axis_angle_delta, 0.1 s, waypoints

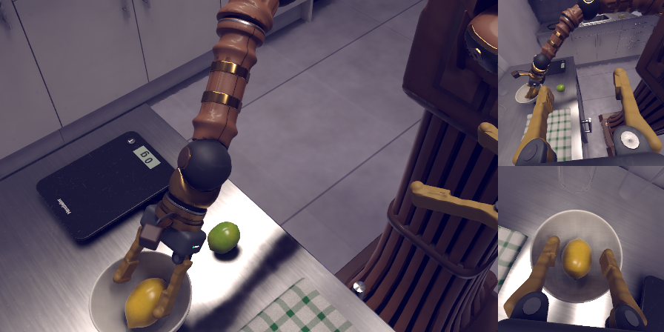R 742 -140 74, 68 10 -72, 15 -99 0, 69. L 441 98 327, -7 -95 -32, -99 3 13, 100. Camera 856 233 764, -42 -50 -76, -75 66 -1

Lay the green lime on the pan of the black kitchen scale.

right position: -9.1 -1.1 4.8; rotation: 0.11 -0.84 -0.54 5.5; gripper: 7.6
left position: 0.1 0.0 0.1; rotation: 0.36 -0.51 0.78 0.2
